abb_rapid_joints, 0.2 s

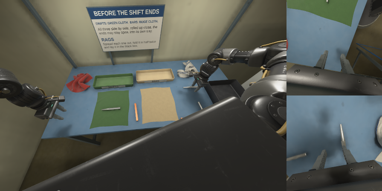R joints 88 76 -119 90 -59 -1 33, 387 -599 48, 0 0 -100, 95 -33 0, 50. L joints 105 42 -126 108 -62 2 46, 493 328 141, 1 0 -100, -95 30 0, 40. Torso joints 838. Base. Head -23 57. Camera 115 -28 670, 50 -21 -84, -39 -92 0
T_ROB_R: MoveAbsJ [87.6,76.0,-118.7,90.3,-59.0,-0.7,33.2], vmax, fine, tool0;
T_ROB_R: g_MoveTo 49.8;
T_ROB_L: MoveAbsJ [104.8,41.9,-125.6,108.1,-62.4,2.5,46.0], vmax, fine, tool0;
T_ROB_L: g_MoveTo 40.1;
Set_torso [837.7];
Set_base [0.0,0.0,0.0];
Set_head [-23.0,57.4];

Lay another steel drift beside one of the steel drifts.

T_ROB_R: MoveAbsJ [87.0,72.9,-118.0,83.6,-59.0,2.3,32.5], vmax, fine, tool0;
T_ROB_R: g_MoveTo 51.3;
Set_head [-22.8,57.3];
